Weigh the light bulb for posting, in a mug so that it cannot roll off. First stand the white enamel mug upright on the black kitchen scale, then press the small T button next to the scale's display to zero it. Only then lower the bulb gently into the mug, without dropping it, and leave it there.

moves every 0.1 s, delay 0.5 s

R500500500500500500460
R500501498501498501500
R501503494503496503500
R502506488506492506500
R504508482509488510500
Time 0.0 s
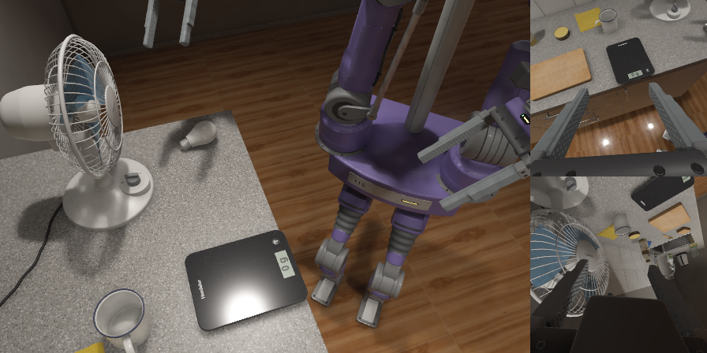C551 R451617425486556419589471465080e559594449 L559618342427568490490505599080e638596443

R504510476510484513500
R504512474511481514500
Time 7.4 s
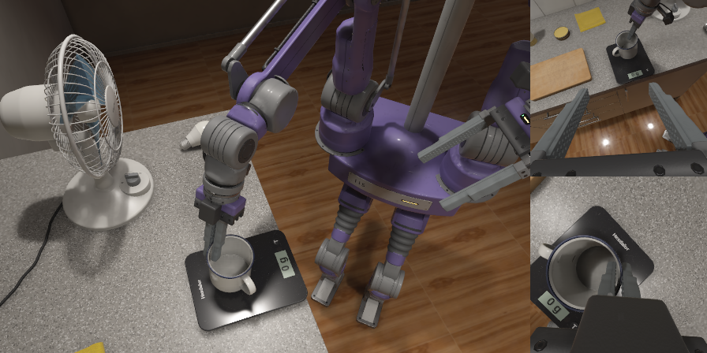C551 R475680345482593468413500550007e545595446 L559618342427568490491505599080e638596443

R501504499497500496500
R501507499497500495500
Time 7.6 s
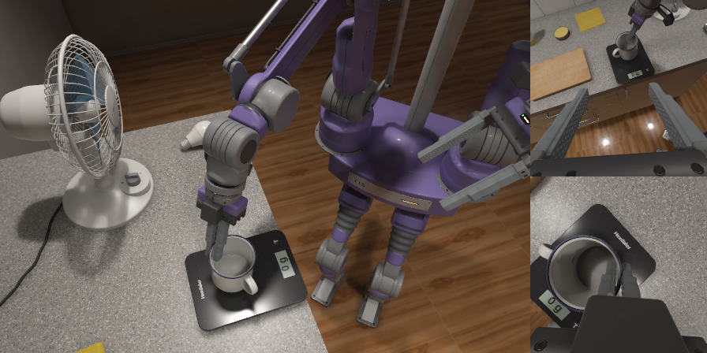C551 R475680345482593468413500550007e545595446 L559618342427568490491505599080e638596443

R501508500497500495500
R501506500498500496500
R500504500
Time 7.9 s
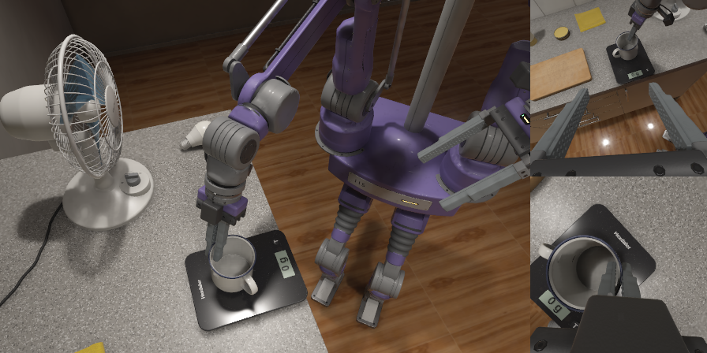C551 R476680345482593468413500550007e545595446 L559618342427568490491505599080e638596443

hold
hold
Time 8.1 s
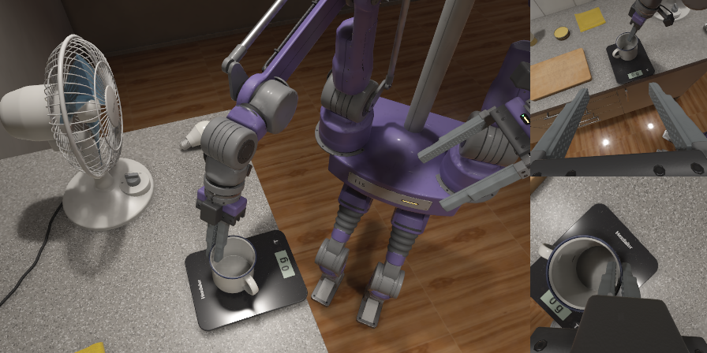C551 R476681344486593466413505550007e544595446 L559618342427568490491505599080e638596443

hold
R501500500500500500525
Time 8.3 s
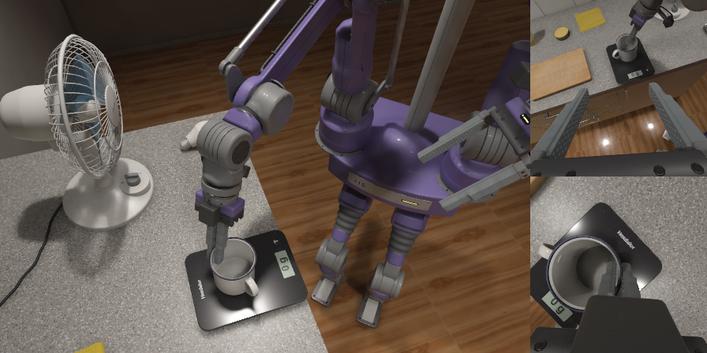C551 R476683344489593464414509550007e544595445 L559618342427568490491505599080e638596443

hold
R500500500
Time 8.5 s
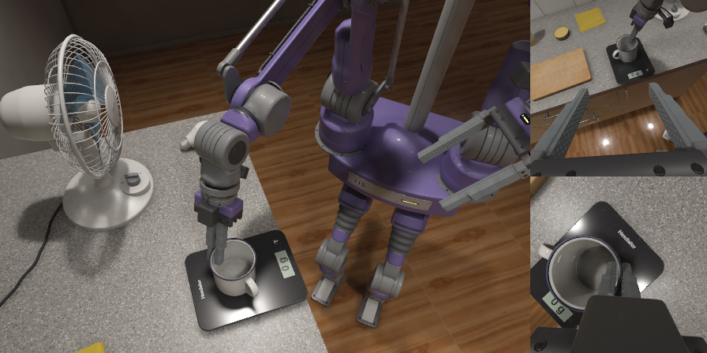C551 R476684344490593464414509549007e543596445 L559618342427568490491505599080e638596443

hold
hold
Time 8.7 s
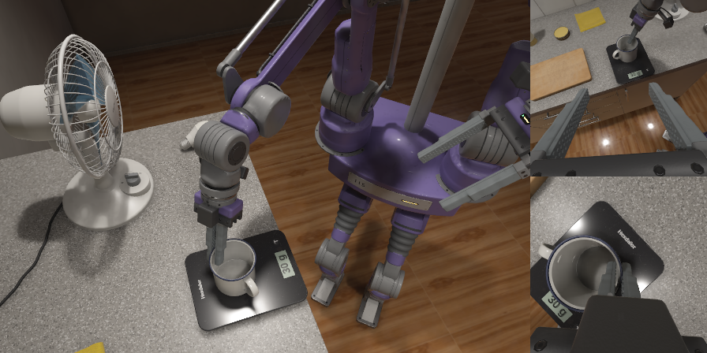C551 R476684344490593464414509549007e543596445 L559618342427568490491505599080e638596443

hold
R500498501
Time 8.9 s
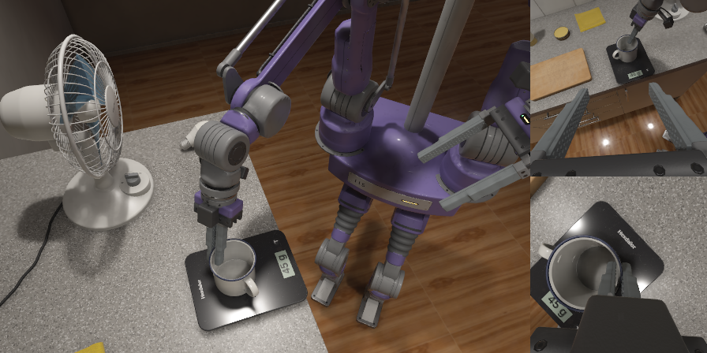C551 R476684344490593464414509550009e543595445 L559618342427568490491505599080e638596443

R501494502
R502487504
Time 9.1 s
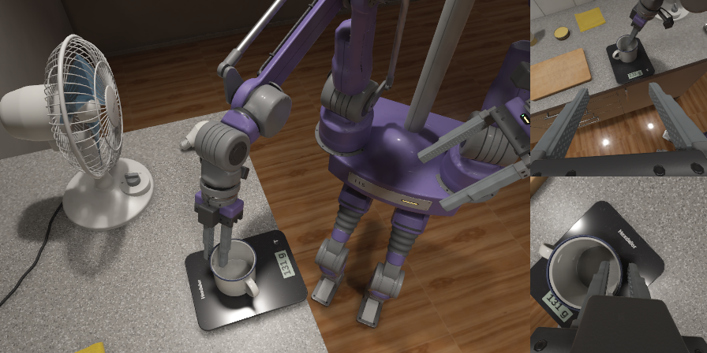C551 R476684344490593464414509549032e543596445 L559618342427568490491505599080e638596443

R503480507
R507477511500499501468
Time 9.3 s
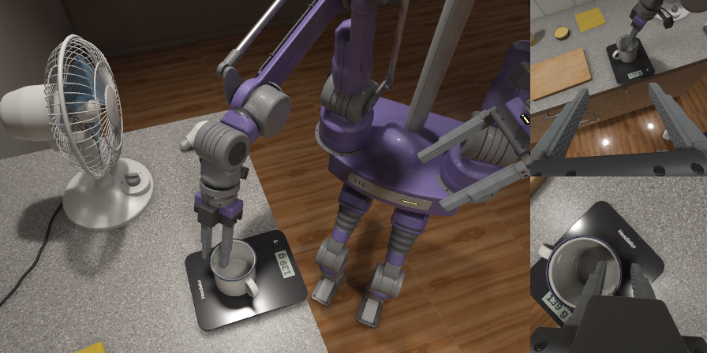C551 R476684344490593464414509549032e543596445 L559618342427568490491505599080e638596443

R515479514501499501500
R525485516503498501500
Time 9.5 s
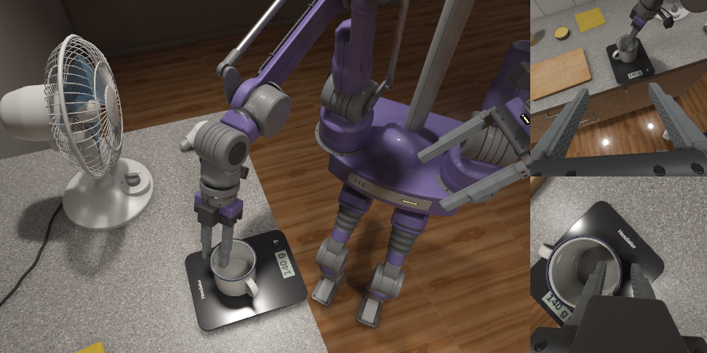C551 R476683345490593464414509549032e544595445 L559618342427568490491505599080e638596443

R536493518505498501500
R542501519506497501500
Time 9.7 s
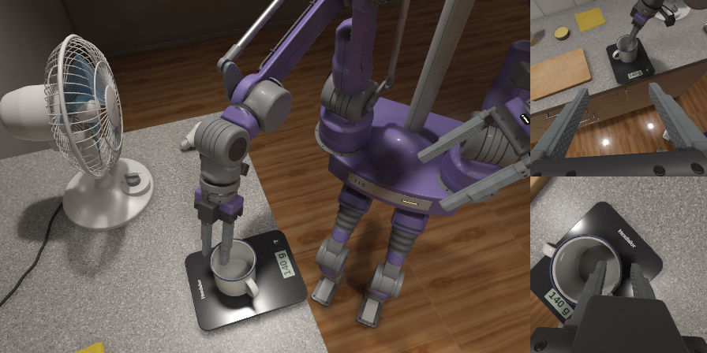C551 R476680346490593464414509549032e545595447 L559618342427568490491505599080e638596443

R543507518506497502500
R536514515505497502500
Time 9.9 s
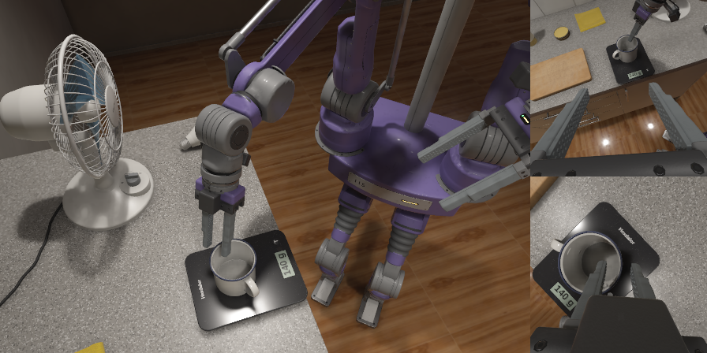C551 R478675348489593464413509549031e549594452 L559618342427568490491505599080e638596443

R527523512
R516530507502499500500
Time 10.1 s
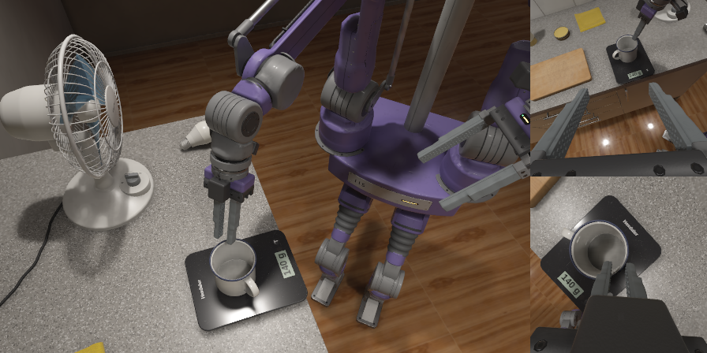C551 R485672352489594467412507548003e552593457 L559618342427568490491505599080e638596443

R507533503
R501530500
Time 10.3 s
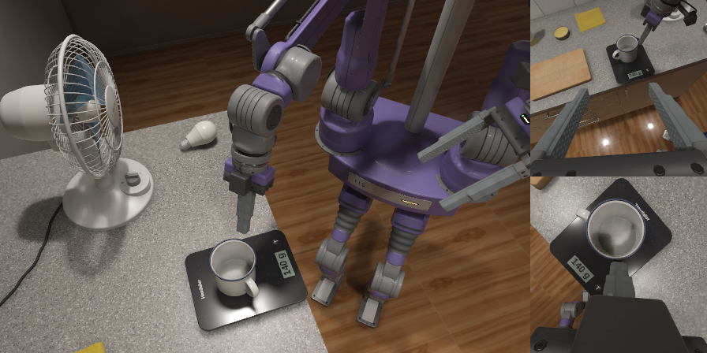C551 R494673356488595471411503546000e555593463 L559618342427568490491505599080e638596443

R500521500
R500511500
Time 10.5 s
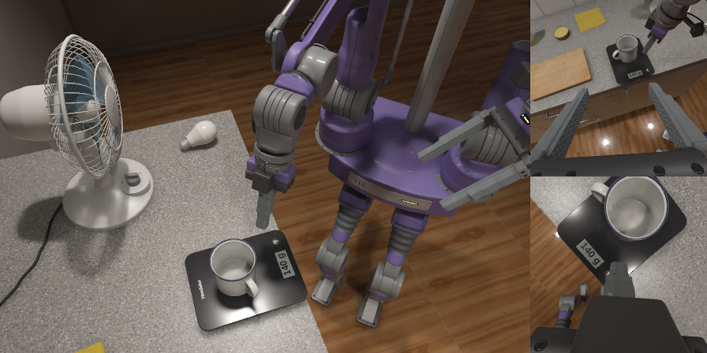C551 R502676360487596474410500544000e556593466 L559618342427568490491505599080e638596443

R500504500
hold
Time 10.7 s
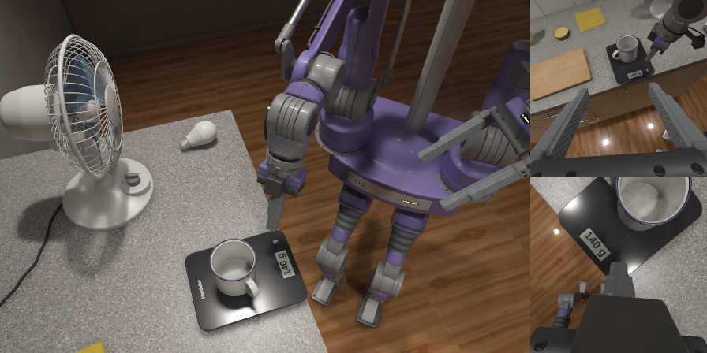C551 R504683361487596475410500544000e555593465 L559618342427568490491505599080e638596443

hold
R500501500
